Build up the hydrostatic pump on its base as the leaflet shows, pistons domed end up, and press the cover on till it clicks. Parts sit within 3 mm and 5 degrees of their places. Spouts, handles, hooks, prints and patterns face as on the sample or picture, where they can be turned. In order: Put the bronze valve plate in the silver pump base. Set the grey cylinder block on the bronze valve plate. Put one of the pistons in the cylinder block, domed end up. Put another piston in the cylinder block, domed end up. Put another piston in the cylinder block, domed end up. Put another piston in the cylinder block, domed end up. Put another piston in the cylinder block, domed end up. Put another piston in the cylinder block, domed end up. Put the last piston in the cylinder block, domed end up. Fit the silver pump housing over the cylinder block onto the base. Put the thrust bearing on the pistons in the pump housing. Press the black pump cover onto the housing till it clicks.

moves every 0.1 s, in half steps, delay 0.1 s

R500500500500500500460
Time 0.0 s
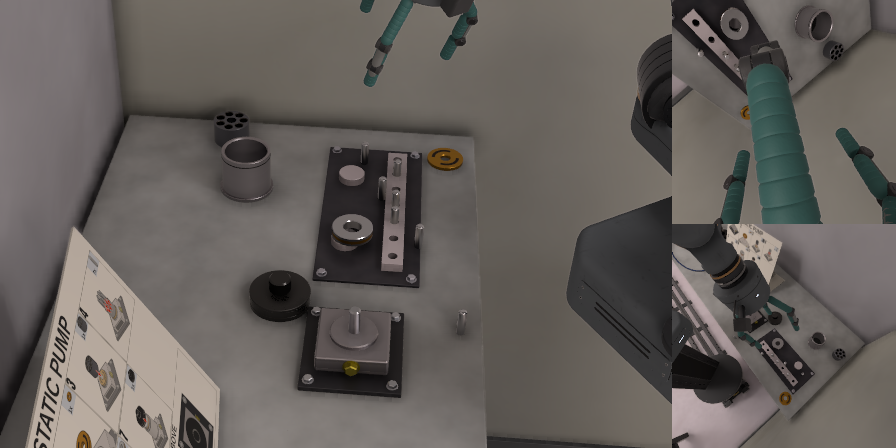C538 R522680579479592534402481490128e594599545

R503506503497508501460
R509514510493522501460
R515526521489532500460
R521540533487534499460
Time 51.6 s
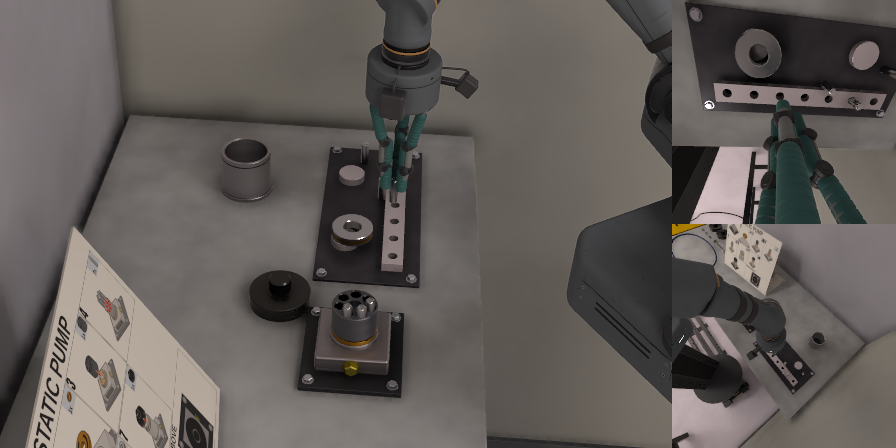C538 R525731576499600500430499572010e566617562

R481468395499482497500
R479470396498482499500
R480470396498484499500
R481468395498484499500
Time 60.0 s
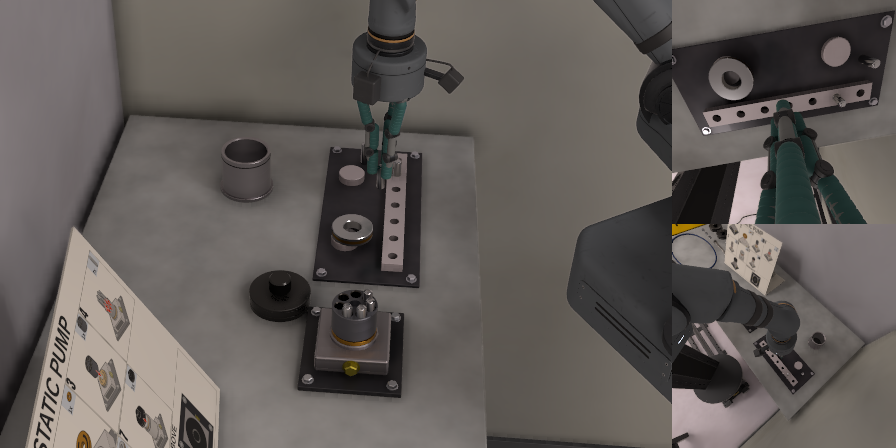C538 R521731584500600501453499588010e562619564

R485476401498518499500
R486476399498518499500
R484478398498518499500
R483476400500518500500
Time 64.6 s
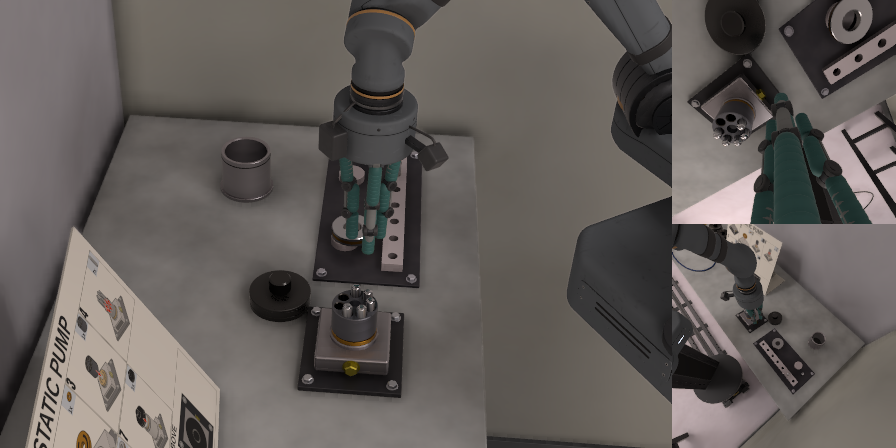C538 R515724539499600499494501600027e560611538

R520516608502486501500
R522518609502486501500
R522516607502488501500
R522516609502488501500
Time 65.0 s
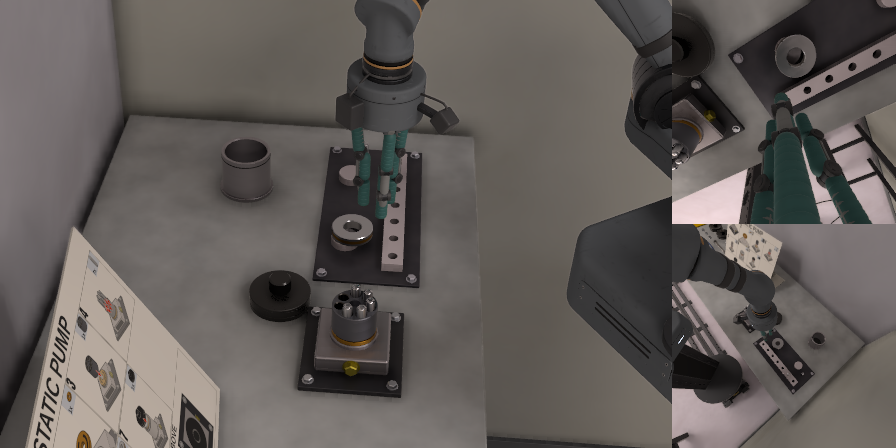C538 R519728562500600499483501599027e562613551

R522516609502486501500
R522516609502486501500
R522516609503488499500
R521516606503488499500
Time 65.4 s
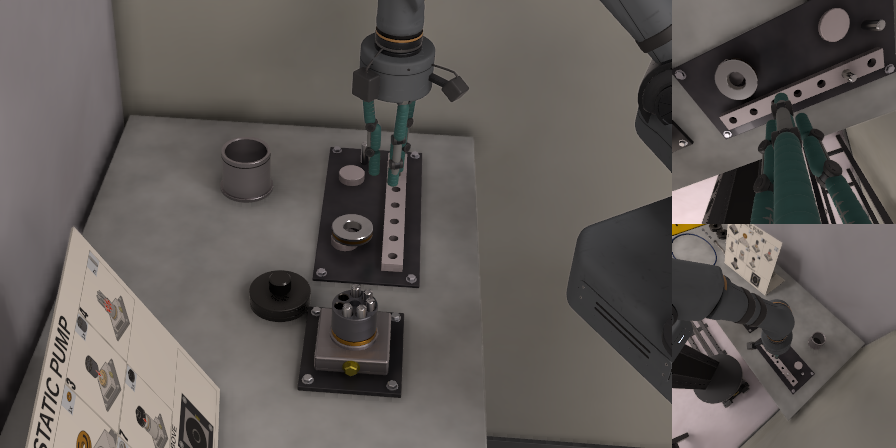C538 R525732589500600499473501596027e565619568

R519520599502486501500
R518522588502486501500
R512522559502486501500
R505520530502488501500
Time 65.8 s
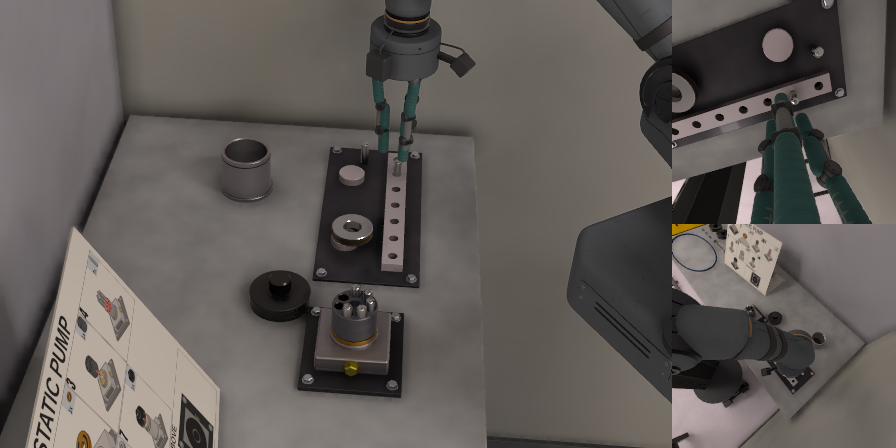C538 R529735606500600499464501593027e566624577

R501512509
R499504502502498501500
hold
hold
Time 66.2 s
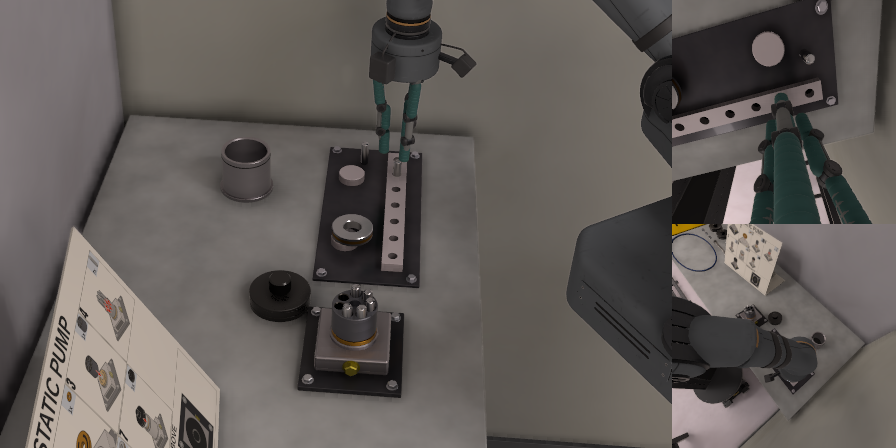C538 R529738608500600500460500592027e565627579

R503508499
R503516499503500499500
R503524499
R501526498
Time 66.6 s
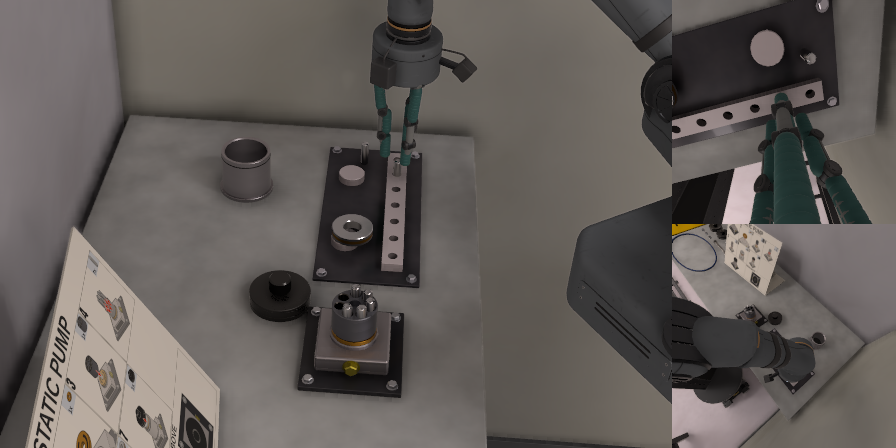C538 R530740608500600501460499592027e565627579

R500524500
R500518500
hold
hold
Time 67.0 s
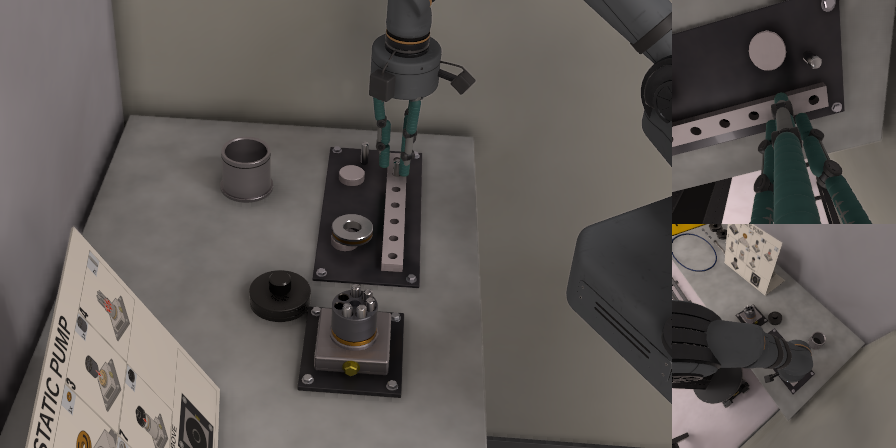C538 R530745608500600501460499592027e563630580

hold
R502500501500500500480
hold
hold
hold
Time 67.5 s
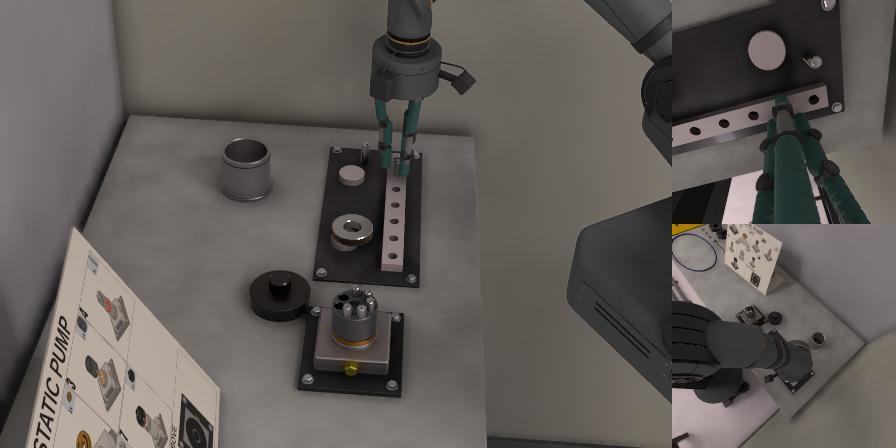C538 R530745608500600501460499592018e564630580

hold
hold
hold
hold
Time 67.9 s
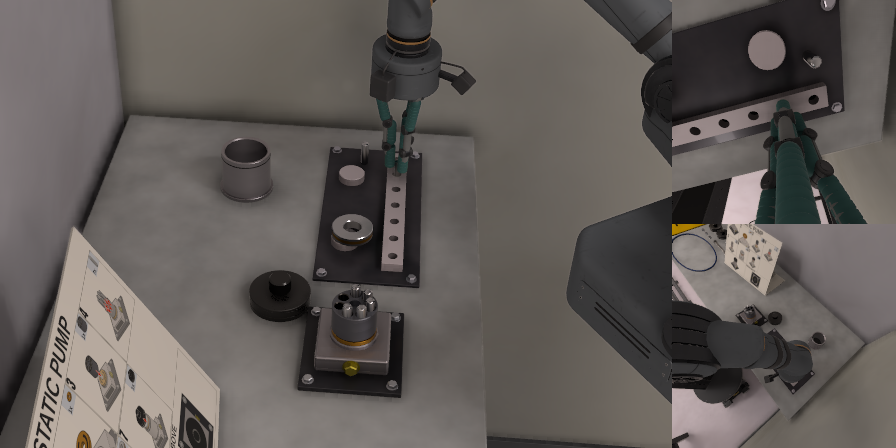C538 R530745608500600501460499592011e564630580

hold
hold
R499488497
R499474493
R495456476500498500500
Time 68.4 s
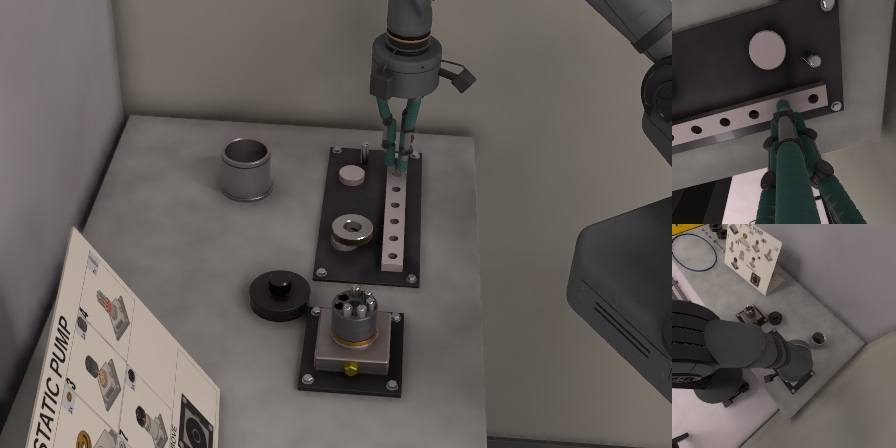C538 R530743608500600501460499592010e564630580

R490444452498496499500
R481450427498492499500
R476464407500488500500e500470444
R474474400501486498500
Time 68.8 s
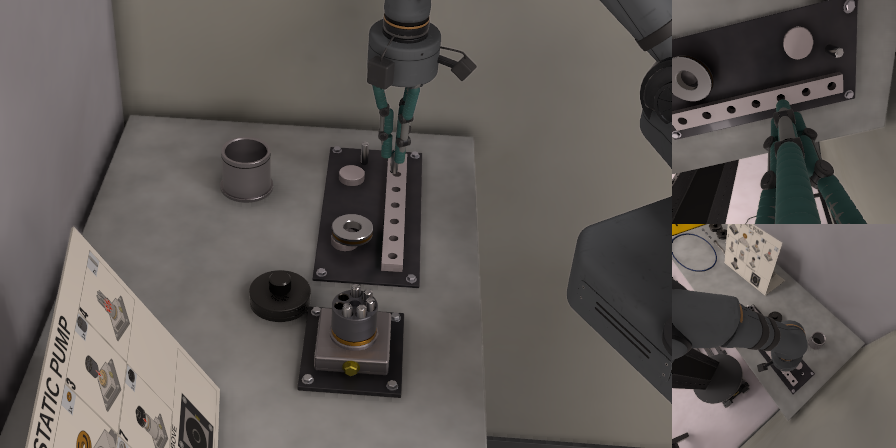C538 R527733596500600501456499590010e566622573

R477476399498486499500
R476478397498486499500
R473478398498486499500
R473478398498486499500
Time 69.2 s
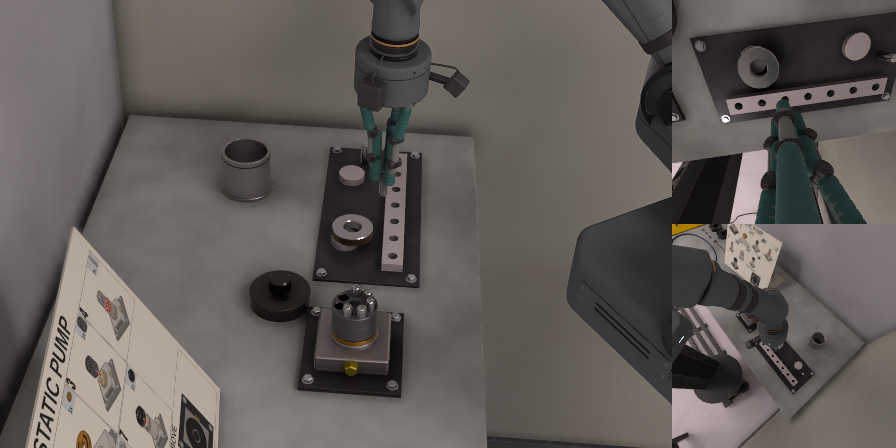C538 R521728574500600501447499585010e565616560

R475478399498488499500
R475478399498486499500
R475478399498486499500
R473478398500486500500
